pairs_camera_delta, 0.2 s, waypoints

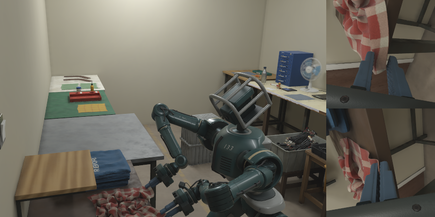R -75 391 1548, -81 58 -10, 50 76 40, 2. L 5 457 1346, -86 50 -12, 43 82 39, 21. Base. Camera 1639, 2 -96 -29

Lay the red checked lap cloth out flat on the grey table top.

R: position x=+0 y=+0 z=+0 rotation rx=+0.0 ry=+0.1 rz=+0.0 grip=-2 | L: position x=+2 y=+1 z=+1 | base forward=+0 left=+0 turn_left=+0.0
